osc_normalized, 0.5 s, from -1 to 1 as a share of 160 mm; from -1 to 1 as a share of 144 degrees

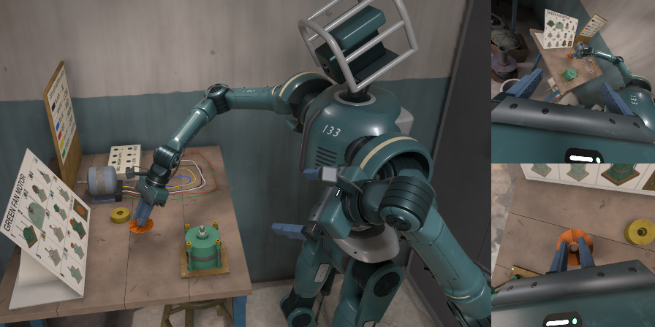R 567 -249 97, 49 14 -86, 29 -96 1, 21. L 346 343 505, 39 -81 -43, -72 -56 40, 110. Base. Camera 653 940 973, -29 -81 -51, -94 34 0

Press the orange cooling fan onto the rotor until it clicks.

[-0.488, 0.433, 0.293, 0.001, 0.002, 0.058, 0.73, 0.000, 0.000, 0.000, 0.000, 0.000, 0.000, -1.00, 0.000, 0.000, 0.000]
